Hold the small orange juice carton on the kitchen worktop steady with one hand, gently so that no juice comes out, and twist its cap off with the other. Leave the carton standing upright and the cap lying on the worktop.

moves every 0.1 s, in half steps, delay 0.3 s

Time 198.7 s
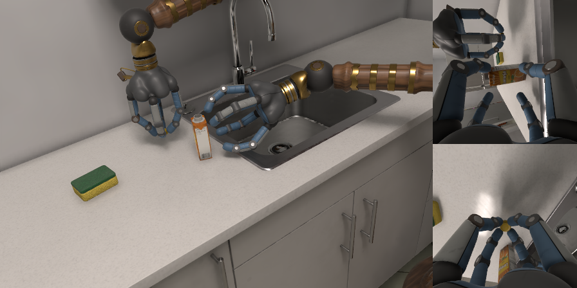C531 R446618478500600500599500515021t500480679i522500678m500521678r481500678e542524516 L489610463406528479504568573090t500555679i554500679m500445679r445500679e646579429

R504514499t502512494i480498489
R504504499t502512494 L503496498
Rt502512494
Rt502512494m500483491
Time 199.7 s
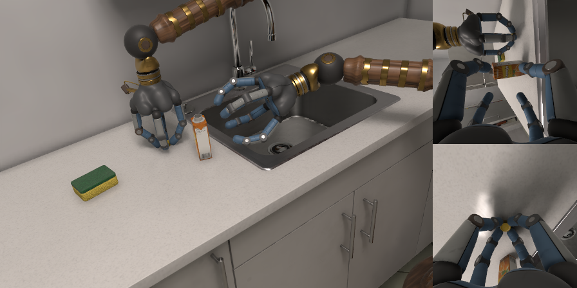C531 R446626478500600500599500515021t500481678i521500678m500521678r480500678e542529513 L494607464406528479503568573090t500555679i554500679m500445679r445500679e653583430

Rt502512494
Rt502512494r513502493
Rt502511494i481498489m501484492
Rt501505497i491499495m500492496r506501497
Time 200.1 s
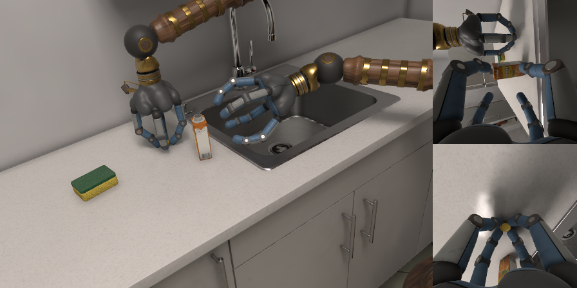C531 R446626478500600500599500515021t500480679i521500678m500521678r480500679e542529513 L494607464406528479503568573090t500555679i554500679m500445679r445500679e653582430

Rt500499500i500500501m499500500r500499500 L504496499
R503496498i501500500m500501500r499500500 L504494499
Rt500499500i501500500m500502500r498500500 L503492498
R503496501t500498500i502500499m500502500r498501500 L503490498
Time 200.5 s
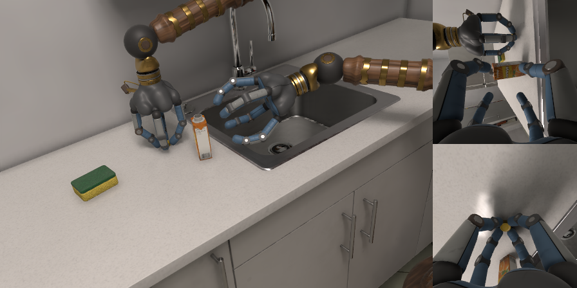C531 R446626478500600500599500515022t500480679i522500678m500521679r480500679e542529513 L494607464406528479503568573090t500555679i554500679m500445679r445500679e653582430

Rt500497499i503500499m500503499r497500499 L503490498
R504492499t500490500i509499500m500509500r491500500 L504490499
R503486498t500486500i514499500m500514500r486500500 L504490499
R502472499t500483501i517500501m500517501r482500501 L504490499
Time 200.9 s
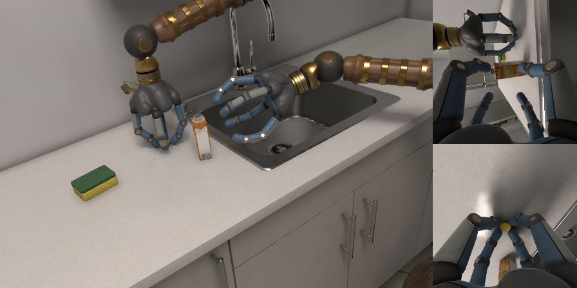C531 R446625478500600500599500515027t500477679i524501679m500524679r478500679e542529513 L494606464406528479503568573090t500555679i554500679m500445679r445500679e653582431

R501454502t500488500i512500500 L503492498
R499436503t500494500 L503494498
R496420505i502500500m500502500 L503494498
R492416506e491458494
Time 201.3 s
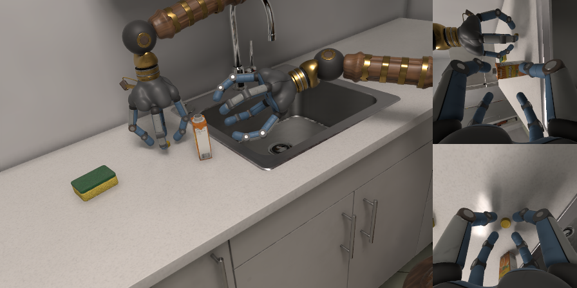C531 R446621478500600500599500515058t500461679i539500679m500539679r463500679e542527514 L494604464406528479503568573090t500555679i554500679m500445679r445500679e653582431

R490422507e491460489 L504496499
R493446504e491476487
R498476501 L502496499
hold
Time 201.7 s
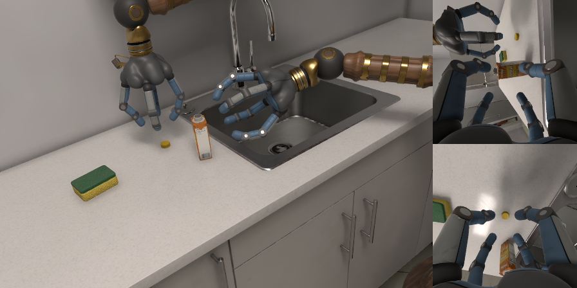C531 R444605479500600500599500515066t500457679i543500679m500543679r458500679e541519516 L494604464406528479503568573090t500555679i554500679m500445679r445500679e653582431

hold
hold
hold
hold
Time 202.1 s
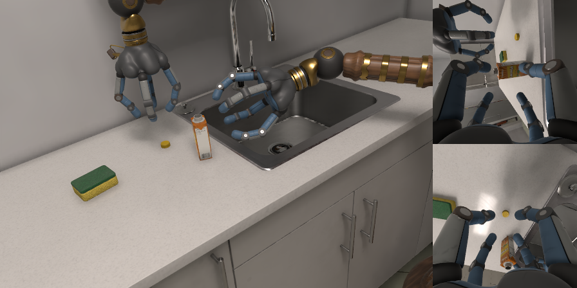C531 R443601480500600500599500515066t500457679i543500679m500542679r458500679e541516516 L493604464406528479503568573090t500555679i554500679m500445679r445500679e653582431

hold
hold
hold
hold
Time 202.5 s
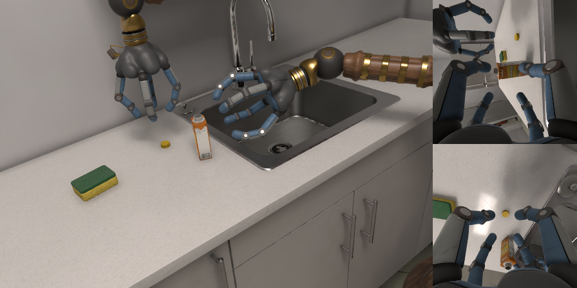C531 R443601480500600500599500515066t500457679i543500679m500542679r458500679e541516516 L494604464406528479503568573090t500555679i554500679m500445679r445500679e653582431

hold
hold
hold
hold
